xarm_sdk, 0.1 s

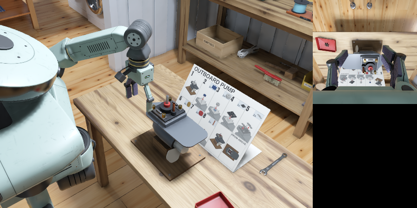R 520 62 366, 0 0 -100, 1 100 0, 90. Base. Camera 62 -607 1008, 48 61 -63, 79 -62 0
arm.set_servo_cartesian([519.6, 61.6, 365.6, 179.8, 0.0, 179.6])
arm.set_gripper_position(636)
base.move(0.0, 0.0, 0.0)

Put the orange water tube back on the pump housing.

finish()
